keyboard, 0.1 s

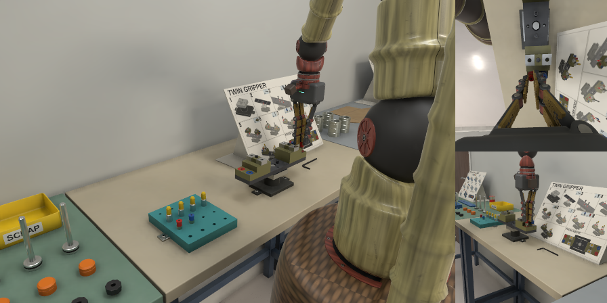R 238 370 1017, 0 100 0, -68 0 73, 11. Camera 504, 0 38 93, 100 -1 0

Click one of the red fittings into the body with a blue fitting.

> f2 x11
